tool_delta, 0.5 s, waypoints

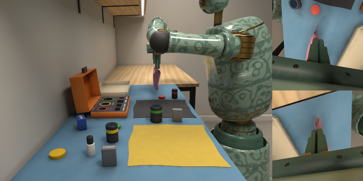R 120 143 1316, -1 100 -1, 100 1 -5, 3. L 111 144 1096, -2 100 0, -100 -2 5, 2. Base. Camera 1087, -1 24 97, 100 3 0

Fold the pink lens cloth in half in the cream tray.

R501500500500500500502 L501500501500500500498 B500500500
